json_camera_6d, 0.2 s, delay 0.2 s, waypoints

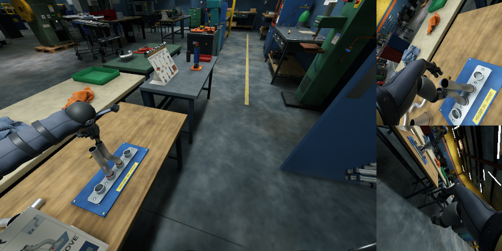R 574 185 475, -18 29 94, -89 -46 -3, 44, tips 15 17 124, 24 77 126, 6 76 125, -10 41 66, -21 39 59. L -398 62 608, -7 78 62, 70 48 -53, 44, tips 14 -17 124, 24 -76 125, 6 -77 126, -10 -41 60, -22 -41 54. Base. Head -10 42. Camera 1449, 0 -74 -67
{"right": {"position": [0.574, 0.185, 0.475], "rotation": [-0.426, 0.838, -0.340, -0.886, -0.462, -0.029], "gripper": 0.044, "thumb": [0.015, 0.017, 0.124], "index": [0.024, 0.077, 0.126], "middle": [0.006, 0.076, 0.125], "ring": [-0.010, 0.041, 0.066], "little": [-0.021, 0.039, 0.059]}, "left": {"position": [-0.398, 0.062, 0.608], "rotation": [0.707, -0.401, 0.583, 0.704, 0.475, -0.527], "gripper": 0.044, "thumb": [0.014, -0.017, 0.124], "index": [0.024, -0.076, 0.125], "middle": [0.006, -0.077, 0.126], "ring": [-0.010, -0.041, 0.060], "little": [-0.022, -0.041, 0.054]}, "base": [0.000, 0.000, 0.000], "head": [-0.173, 0.733]}

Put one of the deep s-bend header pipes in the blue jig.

{"right": {"position": [0.574, 0.185, 0.475], "rotation": [-0.426, 0.839, -0.339, -0.887, -0.462, -0.028], "gripper": 0.045, "thumb": [0.015, 0.017, 0.124], "index": [0.023, 0.077, 0.126], "middle": [0.006, 0.076, 0.125], "ring": [-0.010, 0.041, 0.066], "little": [-0.021, 0.039, 0.059]}, "left": {"position": [-0.458, 0.088, 0.578], "rotation": [0.702, -0.403, 0.587, 0.709, 0.471, -0.525], "gripper": 0.045, "thumb": [0.014, -0.017, 0.124], "index": [0.024, -0.077, 0.125], "middle": [0.006, -0.077, 0.126], "ring": [-0.010, -0.041, 0.063], "little": [-0.022, -0.040, 0.058]}, "base": [0.000, 0.000, -0.001], "head": [-0.174, 0.733]}
